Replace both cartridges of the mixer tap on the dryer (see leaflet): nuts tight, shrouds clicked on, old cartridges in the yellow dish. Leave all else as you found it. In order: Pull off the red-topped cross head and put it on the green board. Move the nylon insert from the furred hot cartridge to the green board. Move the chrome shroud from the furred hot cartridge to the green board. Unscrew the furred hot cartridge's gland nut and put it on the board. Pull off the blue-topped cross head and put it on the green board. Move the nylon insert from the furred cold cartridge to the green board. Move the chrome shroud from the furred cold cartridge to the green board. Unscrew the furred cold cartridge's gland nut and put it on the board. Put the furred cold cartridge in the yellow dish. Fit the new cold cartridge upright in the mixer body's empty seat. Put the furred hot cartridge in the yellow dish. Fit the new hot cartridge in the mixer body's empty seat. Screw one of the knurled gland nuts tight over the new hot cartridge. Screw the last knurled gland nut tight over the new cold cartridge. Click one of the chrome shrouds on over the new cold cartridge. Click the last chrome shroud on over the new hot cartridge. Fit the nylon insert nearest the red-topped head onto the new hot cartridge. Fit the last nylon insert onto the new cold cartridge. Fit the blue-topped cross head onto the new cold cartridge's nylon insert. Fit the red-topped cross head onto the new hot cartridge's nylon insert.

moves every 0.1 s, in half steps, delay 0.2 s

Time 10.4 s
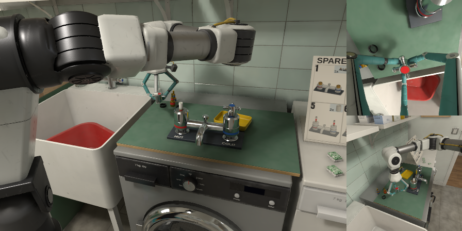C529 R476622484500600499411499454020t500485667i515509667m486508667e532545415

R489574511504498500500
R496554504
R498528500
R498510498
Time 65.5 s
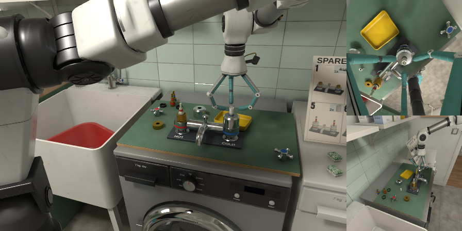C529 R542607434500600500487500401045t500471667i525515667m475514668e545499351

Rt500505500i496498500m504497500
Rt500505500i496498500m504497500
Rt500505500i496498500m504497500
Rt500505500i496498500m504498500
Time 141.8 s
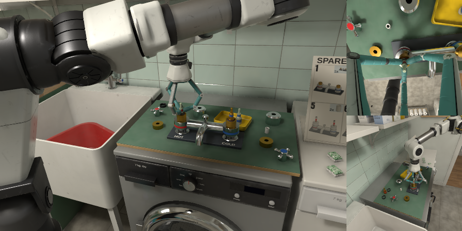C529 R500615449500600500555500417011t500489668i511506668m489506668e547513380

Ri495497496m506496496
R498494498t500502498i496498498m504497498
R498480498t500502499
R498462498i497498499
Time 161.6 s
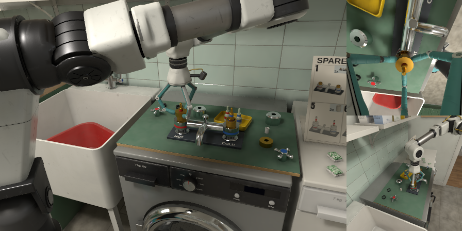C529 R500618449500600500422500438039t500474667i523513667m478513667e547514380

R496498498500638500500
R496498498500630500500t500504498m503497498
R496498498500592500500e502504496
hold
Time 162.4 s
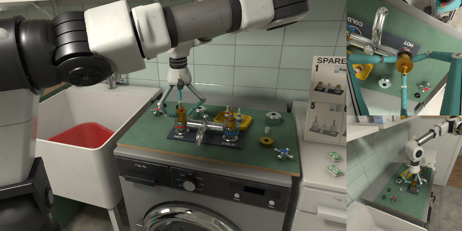C529 R500618449500600500411500546039t500474667i522513667m477512666e548515381

R496498498500490500500t500501500i499500500m501500500
R496498498500478500500t500499500i501500500m499500500
R496498498500460500500t500499500i501501500m499501500
R496500498502424500500t500498500i502501500m499501500
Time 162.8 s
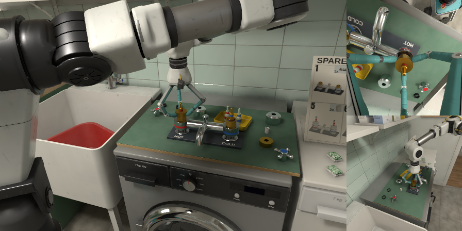C529 R499618449500600500409500541040t500473668i522514667m476512667e547515381

R498498498502388500500t500498500i503501500m498502500
R498498498500364500500t500497502i503501502m498502503
R498496498500356498500i502501502
R498498498500354498500i502501502
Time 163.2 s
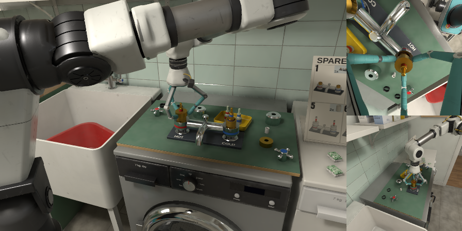C529 R499618449500600500401500483046t500470668i525515667m474514667e547514380

R500498498500354500500t500500501m500501501
R500498498500354500500i501500501e502502494
R498498498500356500500
R498498498500356500500
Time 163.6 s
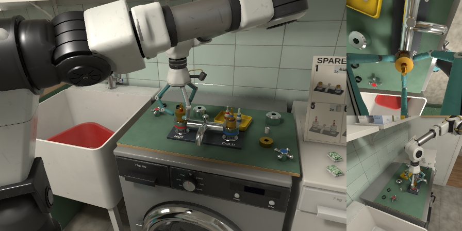C529 R499618449500600500452500412050t500469670i527516669m473515670e547514381

R498498498500354500500
R498496498500354500500
R498496498500354500500
R498496498500354500500e502502496
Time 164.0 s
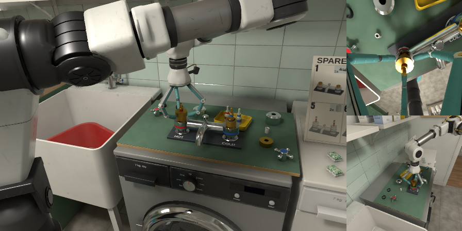C529 R499618449500600500538500408050t500469670i527516670m473516670e547515381

R498498498500354500500
R498498498502354500500
R498498498500354500500
R498498498500354500500
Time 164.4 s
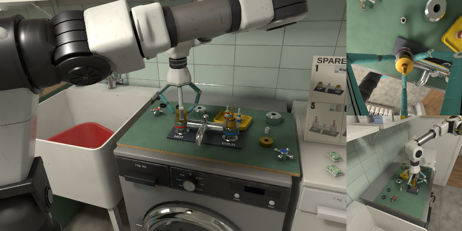C529 R499618449500600500596500472050t500469670i527516670m473516670e548515381

R498498498500356500500
R498498498500356500500e500506498
R498496496500354500500
R496496498500354500500
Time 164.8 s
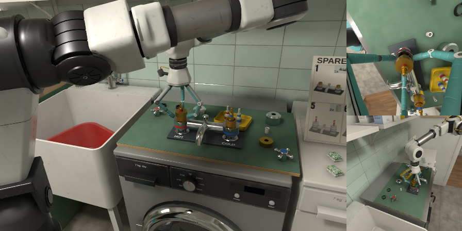C529 R499618449500600500582500558050t500469670i527516670m473516670e548515381

R498496498500362500500
R498498498500404500500
R498498498500452500500
hold
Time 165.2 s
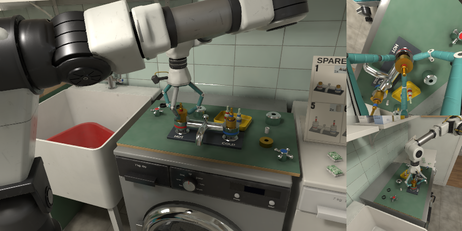C529 R499618449500600500514500599050t500469670i527516670m473516670e548515380

hold
hold
R498498498500502500500t500502497i497499497m502499497
R498498498500504500500t500505497i495498497m504498497
R498498496500508500500i496498498
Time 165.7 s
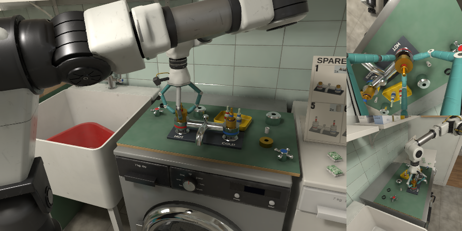C529 R499618449500600500508500600049t500469670i527515669m474515670e548515380

R498496496500512500500t500505500i496497500m504497500
R498496498500520500500t500499500i496497500m500499500
R498496498500536500500t500501500i499500500m500499500
R498498498500572500500t500504498i497499498m504497498
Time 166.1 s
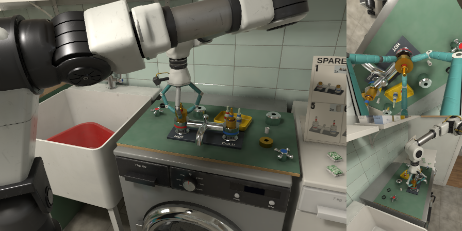C529 R499618449500600500515500599040t500473668i523513668m477514668e548515380

R498498496500610500500t500507497i494498497m507495496
R498498498500634500500t500509496i491495496m510494495
R498498498500644500500t500507497i492496496m508494496e502502494
R498496498500646500500t500507497i492495496m508494496
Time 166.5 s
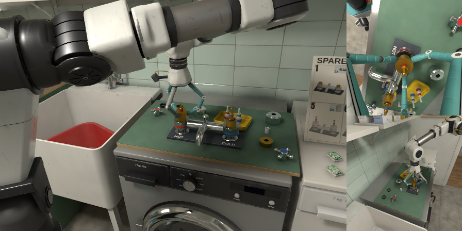C529 R499618449500600500566500575039t500475667i522513667m478514667e547515381

R498496498500646498500
R498496496500646498500
R498496496500646500500
R498496496502646500500
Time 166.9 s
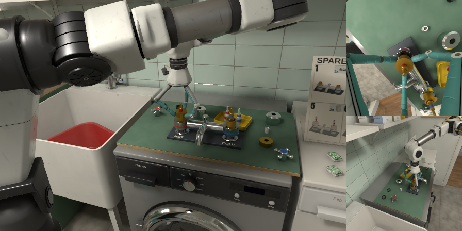C529 R500619449500600500600500495038t500475667i522512667m478514667e548515381

R498496496502646500500
R496496496500646500500e500502498
R496496498500646500500
R496498498500646500500i491497496
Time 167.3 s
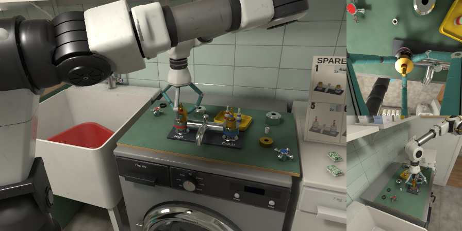C529 R500619449500600500558500418038t500475667i522512667m478514667e547514380

R496496498500646500500
R496496498500646500500
R496496498500646500500
R496496498500646500500e500504500
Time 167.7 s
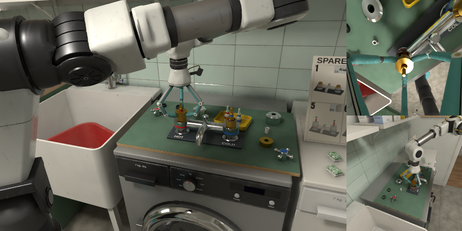C529 R500619449500600500472500404038t500475667i522512667m478514667e547514380

R496496498500646500500
R496498498500646500500
R496498498500646498500
R496496498500646500500
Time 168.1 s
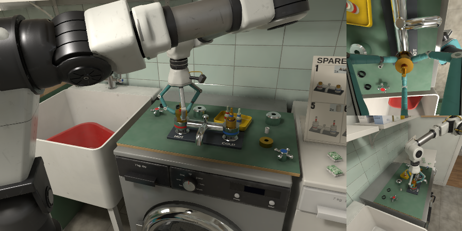C529 R500619449500600500407500462038t500475667i522512667m478513667e548515380

R496496500500636500500
R496496500500596500500
hold
hold
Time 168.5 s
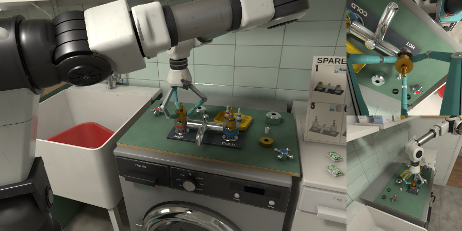C529 R500619449500600500409500540038t500475667i522512667m478513667e547514381

hold
R498496498500500500500
Rt500505498i493497497m506496497
R498496500500496500500t500502499i498499499m502498499
R498496500500490500500t500499500i501500500m499500500
R498498500500478500500t500499500i501501500m499501500
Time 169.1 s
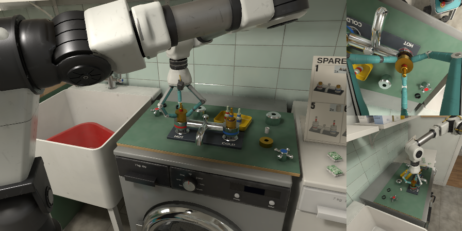C529 R500619449500600500411500546038t500475667i522513667m477513667e547514381

R498498498500460500500t500498500i502501500m499501500
R498498498500424500500t500498500i502501500m498502500e502508496
R498496498500388498500t500496503i503501501m497502503
R498496498500364498500t500497503i503502503
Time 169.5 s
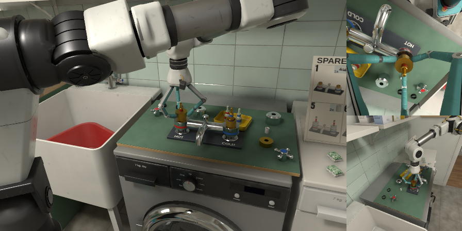C529 R499619449500600500405500531043t500472667i524514667m476514667e547514381

R498498496500356500500
R498498496500356500500
R498498498500356500500
R498498498500354500500
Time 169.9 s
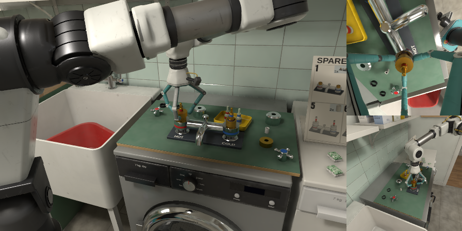C529 R499619449500600500412500452050t500469670i527516670m473516670e548515381

R498498498500354500500
R498498498500354500500e500500498
R498496498502354500500
R498496498502354500500
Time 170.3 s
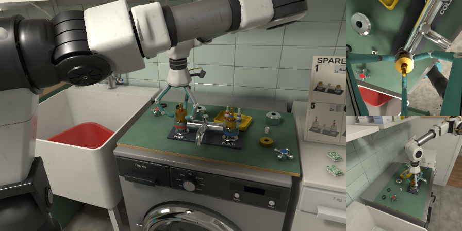C529 R499619449500600500483500401050t500469670i527516670m473516670e547515381

R498496498500354500500
R498498496500354500500e502506496
R498498498500354500500
R498498498500356500500
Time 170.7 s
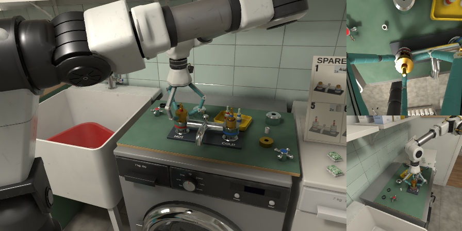C529 R499619449500600500567500425050t500469670i527516670m473516670e547515381

R498498498500356500500
R498498498500354500500
R498498498500354500500
R498496498500354500500
